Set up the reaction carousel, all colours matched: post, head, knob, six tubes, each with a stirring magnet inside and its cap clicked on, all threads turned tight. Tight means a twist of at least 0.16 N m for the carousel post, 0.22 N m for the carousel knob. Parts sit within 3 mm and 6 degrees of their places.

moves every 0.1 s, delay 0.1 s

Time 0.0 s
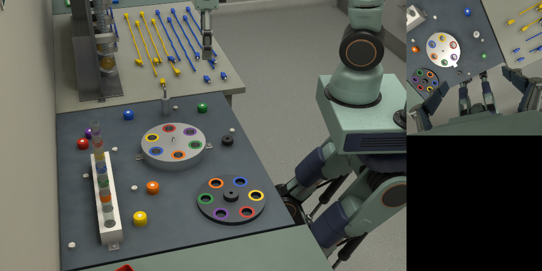C536 R501649556500600500498500600138e583548539

hold
R500498500
R500491500e500491500
R500483500e500482500
R500477500e500478500
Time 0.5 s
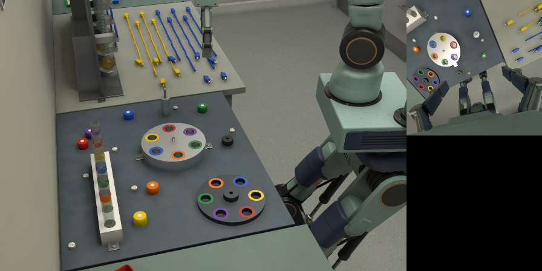C536 R501646556500600500498500600138e583547539

R500473500e501478500
R500476500e501479500
R500478500e500479500
R500481500e499480500
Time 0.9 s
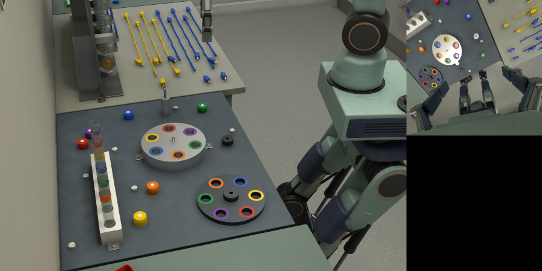C536 R501635556500600500498500600138e583537539

R500482500e499480500
R500488500e498482501
Re498490501
hold
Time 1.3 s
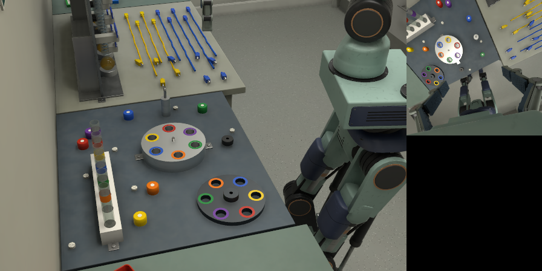C536 R501628556500600500498500600138e583529539

hold
hold
hold
R497498501500497500460
R492498503500492500460
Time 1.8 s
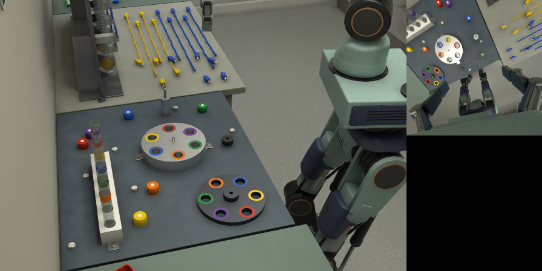C536 R501629556500600500498500600138e583528539

R484505505500484500460
R476516507500477500460
R470525509500471500460
R467531511500467500460
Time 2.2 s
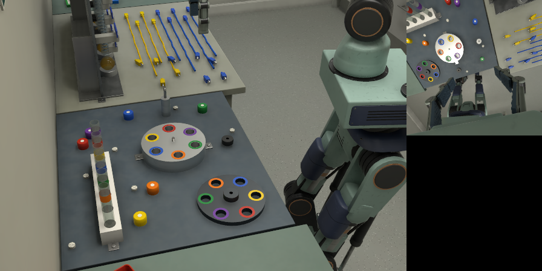C536 R495631558500600500476500597101e576530542

R466535511500464501462
R468537510500464501500
R472539509500464501500
R475542508500464501500
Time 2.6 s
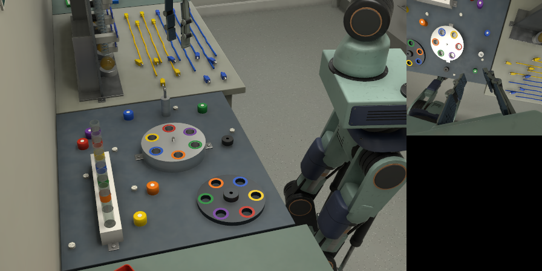C536 R481646562501600500431501572048e559538550

R480543506500465501500
R485545505500465501500
R490544504500467501500
R494538502500472502500
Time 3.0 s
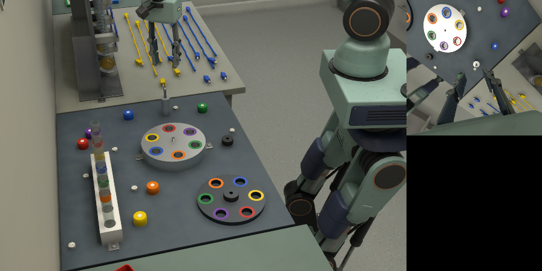C536 R472666565501600500403501526048e546549558

R497527501500480502500
R499514500500488501500
R500507500501494500500
R500503500501498500500
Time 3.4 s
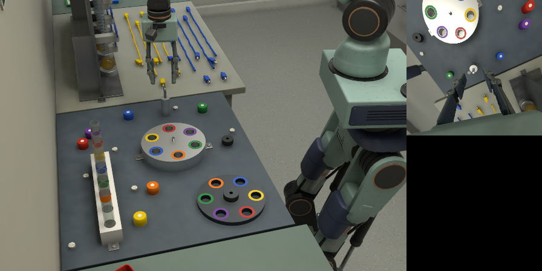C536 R470678566500600499400500494048e541555563

R500501500500499500500
hold
hold
hold
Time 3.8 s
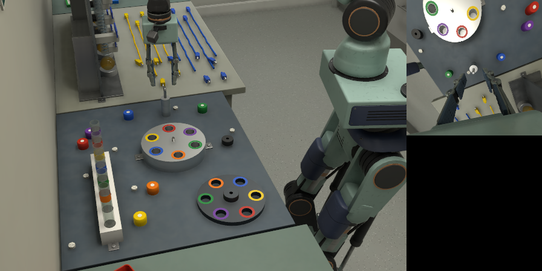C536 R470679566500600500400500491048e541555563

hold
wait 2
R501505499
R502511499
R502521499
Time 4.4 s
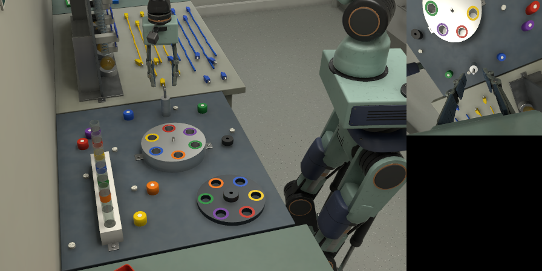C536 R470680566500600500400500492048e540555563

R501528499
R500530500
R500525500
R500518500
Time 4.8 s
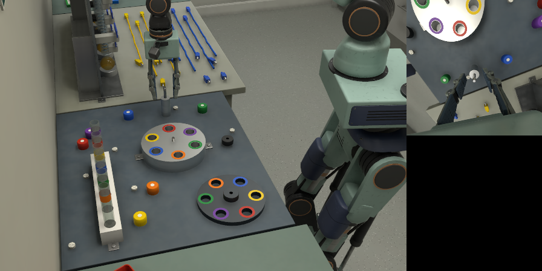C536 R471692566500600500400500492048e536560564

R500512500
R500506500
hold
hold
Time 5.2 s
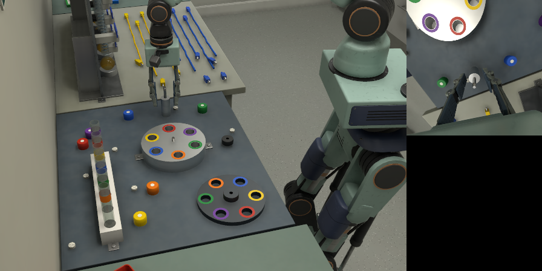C536 R471696565500600500400500492048e534564564

R500500500500500500460
R500500500500500500460
R500500500500500500460
R500500500500500500463
hold
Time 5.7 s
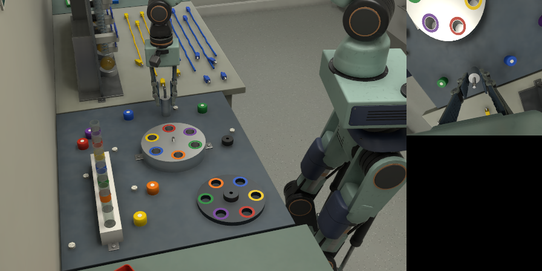C536 R471696565500600500400500492027e534564564

hold
hold
hold
R500495500500498500500
R501488498500494500500
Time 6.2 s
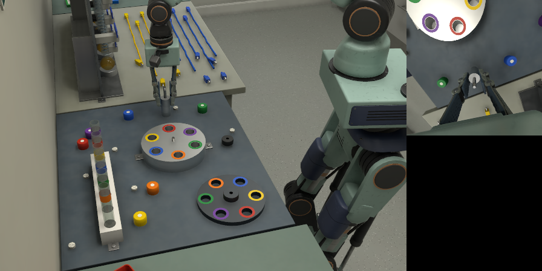C536 R471696565500600500400500492026e533564564

R502480489500485500500
R504476478500476500500
R506477467500470500500
R508481460500466500500
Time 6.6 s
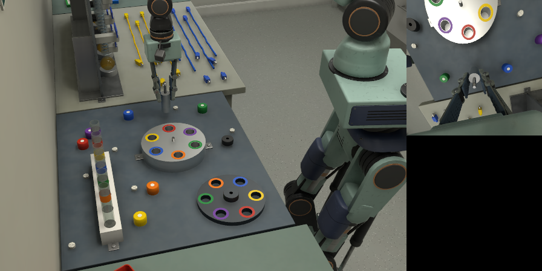C536 R471689561500600500405500470026e537559563

R508486456500465500500
R508488454500465500500
R508490453500464499500
R508492453500464499500
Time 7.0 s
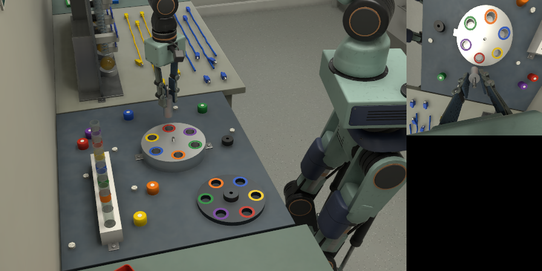C536 R475682542499600500432500427026e540554559

R507495458499468500500
R506498464499473500500
R505502476499481500500
R502504487500489500500
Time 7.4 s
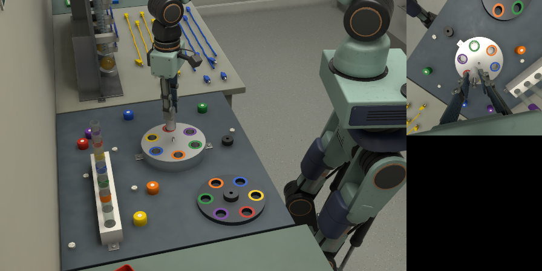C536 R478679523500600500475500403026e539553554

R501503494499495500500
R500502497499498500500
hold
R500500500
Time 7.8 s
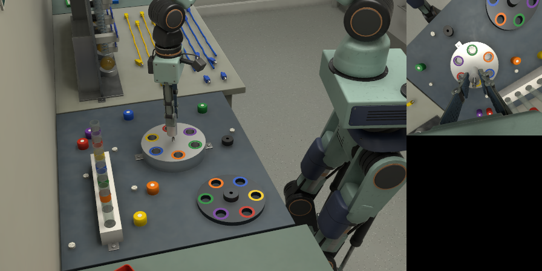C536 R478681519500600499486499401026e538555554

hold
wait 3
R500500500501500500500
hold
R500499500
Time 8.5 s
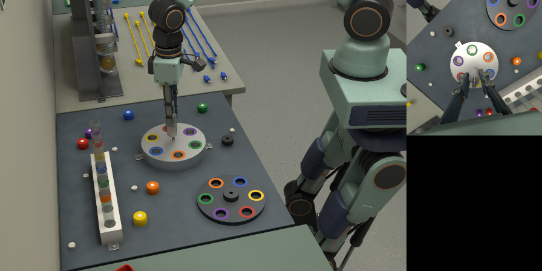C536 R478681520500600500486500401026e538555554

hold
hold
hold
R501503499
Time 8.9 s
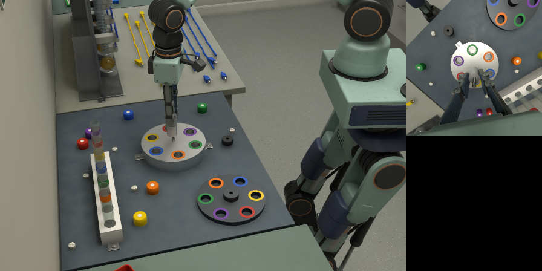C536 R478681520500600500486500401026e538554554

R502506498
R502508499
R501508500
R500508500
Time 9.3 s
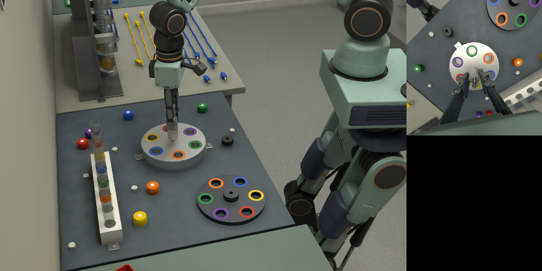C536 R479684519500600500486500401026e537555553

R500506500
R500503500
hold
hold
R500502500499523500500
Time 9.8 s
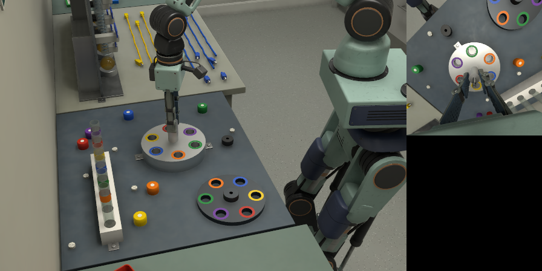C536 R479685519500600500486500401026e536556553

R500502500499546500500
R500502500500554500500
R500502500500555500500
R500502500500557500500
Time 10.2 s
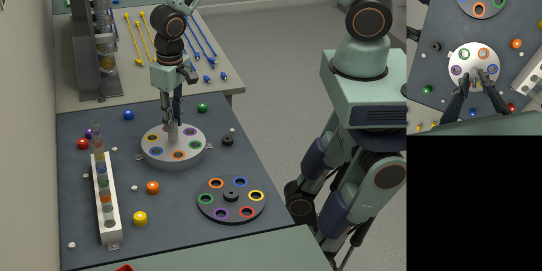C536 R479685519500600500438500422026e536554548

R501502500500556500500
R501502500500557500500
R501502500500556499500
R501502500500555499500
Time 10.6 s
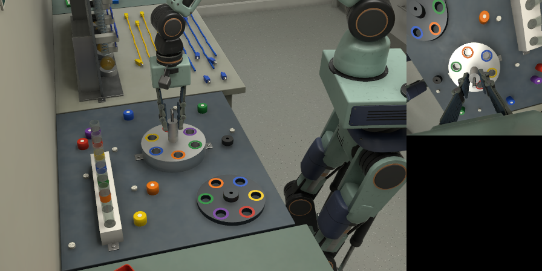C536 R479685519500600500400500495026e537552540

R502502500500556499500
R502502500500556499500
R502502499500556499500
R502502499500555499500
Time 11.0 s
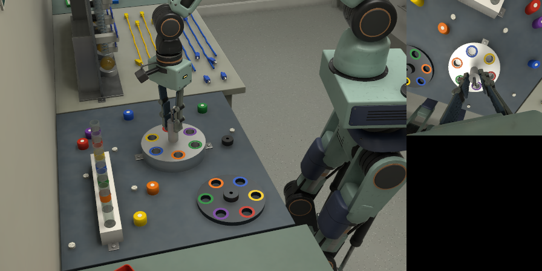C536 R478685519499600500428500570026e538551532

R502502499499555499500
R503502499499557499500
R503502498499557499500
R503502498499555499500
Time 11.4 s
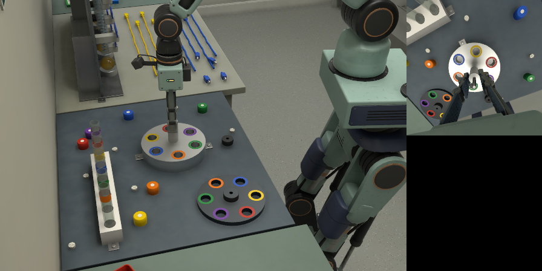C536 R478685520499600500503500600026e540551524

R503503498499556499500
R503503497499555499500
R503503497499556499500
R502503497499556499500
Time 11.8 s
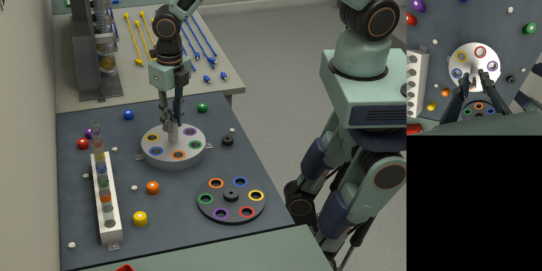C536 R478685520499600501575500566026e540552516

R502503497499556499500
R502503496499556499500
R502503496499556499500
R502503496499555499500
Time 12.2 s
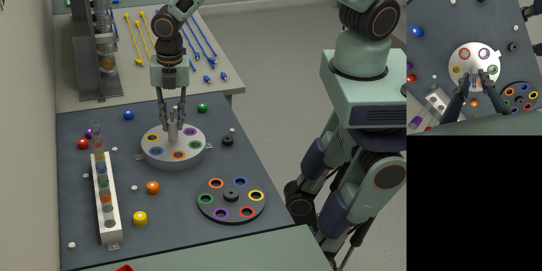C536 R479685520499600500599501488026e541554508

R501503496499557498500
R501503496499555498500
R501503496499556499500
R501503496499557499500e501514477
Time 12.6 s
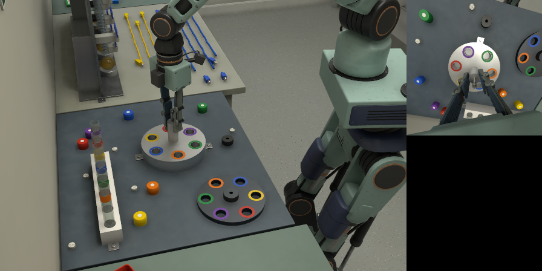C536 R479685520500600500559501419026e542557500

R501504497499552499500
R501503497499533499500
hold
R501503497499502499500
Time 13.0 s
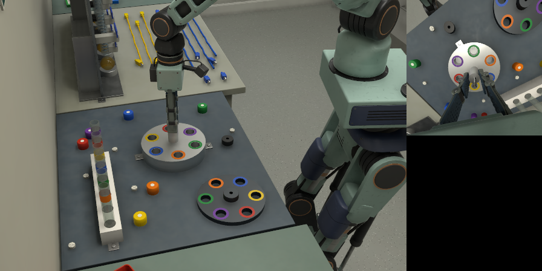C536 R479685520499600500494500400026e543561492

hold
hold
R501504497499500499510
hold
hold
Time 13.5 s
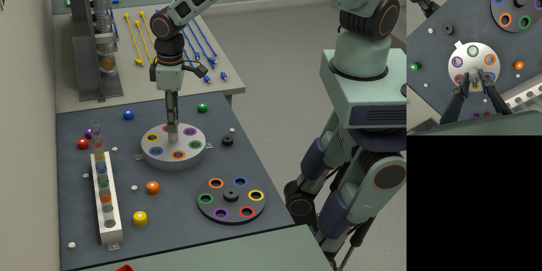C536 R479685520499600500492500400028e543561491

hold
R500499500500496500500
R500500500500477500500
R500500500500456501500
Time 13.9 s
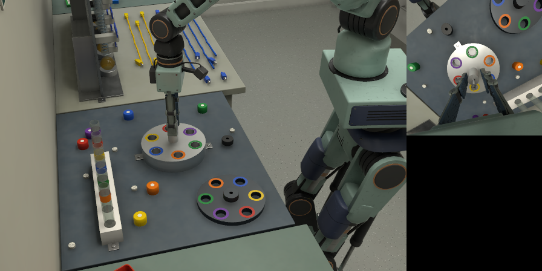C536 R479686519500600500494500400037e543562492

R500499501500447501500
R500499500500445500500
R499500500500444500500
R500500500499445501500
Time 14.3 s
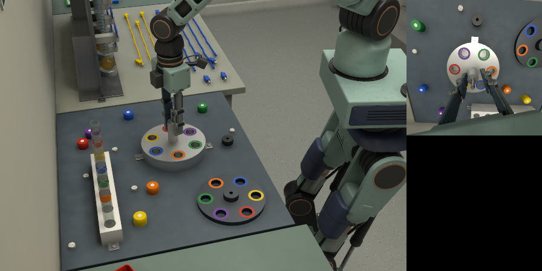C536 R479686519500600500563500422037e542557499

R500500500499445501500
R500499500500445501500
R500500500500445500500
R500500501500446500500
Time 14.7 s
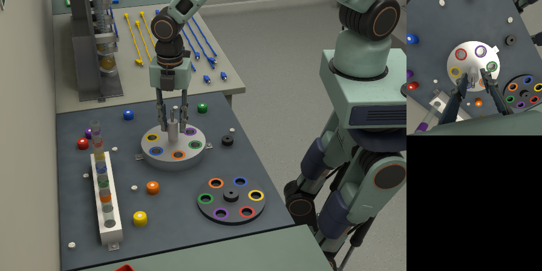C536 R479686519500600500600500495037e541554508

R500500501500446500500
R500500500500445500500
R500499500500444501500
R500500500499444501500
